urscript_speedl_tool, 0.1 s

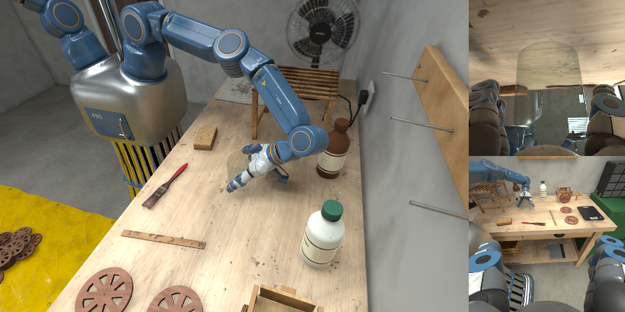R -688 227 556, 86 37 -34, -39 6 -92, 115, tips 0 -72 116, 15 70 117, -15 70 117. L 1 502 493, -69 67 28, -37 0 -93, 115, tips 0 72 116, 15 -70 118, -15 -69 118. Camera 559, -3 68 74, 100 4 0

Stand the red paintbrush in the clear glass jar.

speedl(in_tool([0.000, 0.000, 0.000, 0.00, 0.00, 0.00]), a=5) # right
rq_move(0) # right
set_thumb([0.000, 0.000, 0.000]) # right
set_index([0.000, 0.000, 0.000]) # right
set_middle([0.000, 0.000, 0.000]) # right
speedl(in_tool([-0.030, -0.009, -0.042, 0.00, 0.07, 0.13]), a=5) # left
rq_move(0) # left
set_thumb([0.000, 0.000, 0.000]) # left
set_index([0.000, 0.000, 0.000]) # left
set_middle([0.000, 0.000, 0.000]) # left
